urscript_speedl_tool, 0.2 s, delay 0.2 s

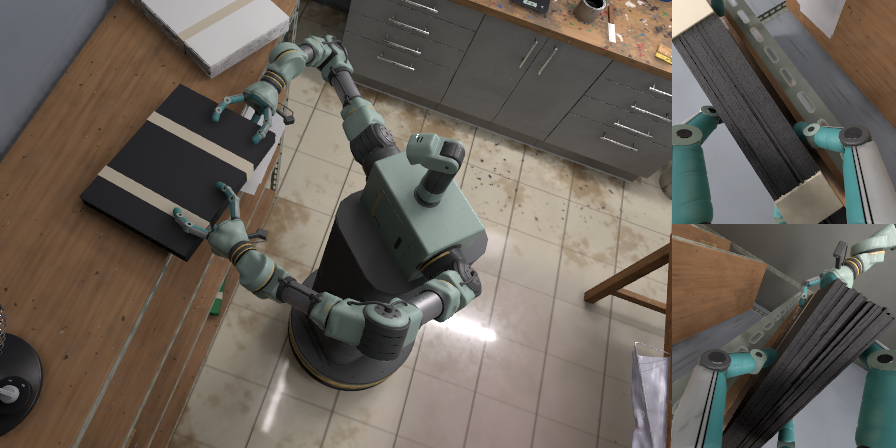R -66 1205 801, -46 21 -86, -11 -98 -18, 85, tips 0 -16 139, 55 40 145, -55 37 145. L -129 1202 588, -60 27 75, 17 96 -20, 85, tips 0 20 141, 55 -37 146, -56 -35 146. Camera 2428, 13 89 43, 99 -15 0

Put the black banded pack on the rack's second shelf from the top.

speedl(in_tool([0.002, 0.075, -0.021, -0.04, -0.01, -0.07]), a=5) # right
rq_move(129) # right
set_thumb([0.000, 0.000, 0.000]) # right
set_index([0.000, 0.000, 0.000]) # right
set_middle([0.000, 0.000, 0.000]) # right
speedl(in_tool([0.005, -0.079, -0.025, 0.04, -0.01, 0.06]), a=5) # left
rq_move(129) # left
set_thumb([0.000, 0.000, 0.000]) # left
set_index([0.000, 0.000, 0.000]) # left
set_middle([0.000, 0.000, 0.000]) # left
